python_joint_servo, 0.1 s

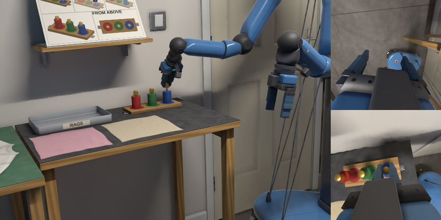R joints -9 28 72 -35 -94 78, 631 -258 108, 16 -55 -82, -96 -28 0, 21. L joints 32 -1 120 5 -110 -30, 394 390 113, 17 0 -99, 0 -100 0, 94. Torso joints 713. Base. Camera 1010 1593 474, -19 -95 -25, -98 21 -5
right.servo_j([-0.154, 0.487, 1.255, -0.606, -1.642, 1.367])
right.gripper.move(0.021)
left.servo_j([0.563, -0.020, 2.089, 0.095, -1.923, -0.520])
left.gripper.move(0.094)
torso.move(0.713)
base.move(0.000, 0.000, 0.000)

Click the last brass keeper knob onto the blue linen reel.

right.servo_j([-0.154, 0.487, 1.243, -0.604, -1.630, 1.374])
right.gripper.move(0.001)
